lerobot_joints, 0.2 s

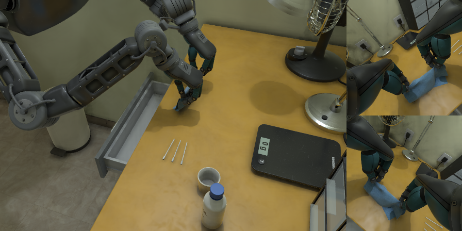R joints 46 21 -39 101 37 -89 29, 577 -69 966, -10 7 -99, 95 31 -8, 0, tips 15 39 125, 21 51 126, 4 50 125, -13 47 121. L joints 46 17 -45 104 24 -97 52, 563 39 966, -6 -9 -99, -100 -1 6, 0, tips 16 -40 125, 22 -52 126, 4 -49 125, -12 -47 122. Torso joints 332. Base. Camera 865 -679 1561, -34 62 -71, 88 48 0
{"right_j1.pos": 45.7, "right_j2.pos": 21.5, "right_j3.pos": -39.4, "right_j4.pos": 100.6, "right_j5.pos": 37.3, "right_j6.pos": -89.2, "right_j7.pos": 29.2, "right_grip.pos": 0, "right_thumb_x.pos": 14.7, "right_thumb_y.pos": 38.7, "right_thumb_z.pos": 124.7, "right_index_x.pos": 21.3, "right_index_y.pos": 51.5, "right_index_z.pos": 125.6, "right_middle_x.pos": 3.7, "right_middle_y.pos": 50.3, "right_middle_z.pos": 125.1, "right_ring_x.pos": -12.7, "right_ring_y.pos": 47.1, "right_ring_z.pos": 121.4, "left_j1.pos": 46.3, "left_j2.pos": 17.1, "left_j3.pos": -45.1, "left_j4.pos": 103.7, "left_j5.pos": 23.9, "left_j6.pos": -97.2, "left_j7.pos": 51.6, "left_grip.pos": 0, "left_thumb_x.pos": 16.0, "left_thumb_y.pos": -40.0, "left_thumb_z.pos": 125.2, "left_index_x.pos": 22.2, "left_index_y.pos": -52.4, "left_index_z.pos": 126.2, "left_middle_x.pos": 3.5, "left_middle_y.pos": -49.0, "left_middle_z.pos": 125.4, "left_ring_x.pos": -12.5, "left_ring_y.pos": -47.3, "left_ring_z.pos": 121.9, "t1.pos": 331.8, "forward.pos": 0.0, "left.pos": 0.0, "turn_left.pos": 0.0}

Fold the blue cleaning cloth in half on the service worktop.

{"right_j1.pos": 48.4, "right_j2.pos": 18.6, "right_j3.pos": -40.4, "right_j4.pos": 92.3, "right_j5.pos": 38.3, "right_j6.pos": -89.0, "right_j7.pos": 26.7, "right_grip.pos": 0, "right_thumb_x.pos": 15.9, "right_thumb_y.pos": 51.7, "right_thumb_z.pos": 120.2, "right_index_x.pos": 20.5, "right_index_y.pos": 44.6, "right_index_z.pos": 123.1, "right_middle_x.pos": 4.0, "right_middle_y.pos": 48.6, "right_middle_z.pos": 124.0, "right_ring_x.pos": -12.6, "right_ring_y.pos": 47.2, "right_ring_z.pos": 121.1, "left_j1.pos": 47.9, "left_j2.pos": 16.1, "left_j3.pos": -44.6, "left_j4.pos": 96.7, "left_j5.pos": 27.0, "left_j6.pos": -95.0, "left_j7.pos": 49.4, "left_grip.pos": 0, "left_thumb_x.pos": 16.5, "left_thumb_y.pos": -55.1, "left_thumb_z.pos": 119.9, "left_index_x.pos": 20.6, "left_index_y.pos": -43.2, "left_index_z.pos": 122.7, "left_middle_x.pos": 3.9, "left_middle_y.pos": -46.1, "left_middle_z.pos": 124.0, "left_ring_x.pos": -12.5, "left_ring_y.pos": -48.0, "left_ring_z.pos": 121.9, "t1.pos": 331.5, "forward.pos": 0.0, "left.pos": 0.0, "turn_left.pos": 0.0}
